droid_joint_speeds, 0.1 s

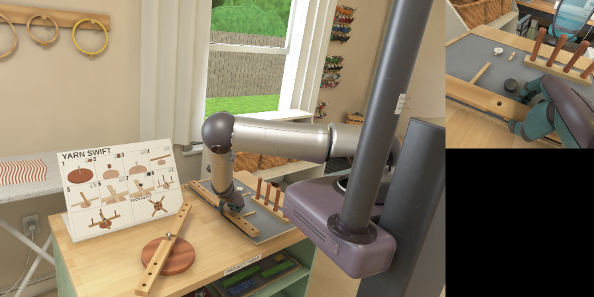R joints -59 91 -43 88 3 13 138, 574 99 813, 41 9 -91, 23 -97 0, 28, tips 15 25 124, 23 67 125, 7 67 125, -10 40 63, -21 39 57. Torso joints 841. Camera -418 611 1479, 85 -40 -35, -40 -91 9

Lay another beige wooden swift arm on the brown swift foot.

[-0.05, -0.32, -0.03, 0.26, -0.05, 0.00, -0.13, 0.87, 0.000, 0.000, 0.000, -0.001, -0.011, -0.001, 0.000, 0.000, 0.000, 0.000, 0.000, -0.011, 0.000, 0.000, 0.000, 0.000]
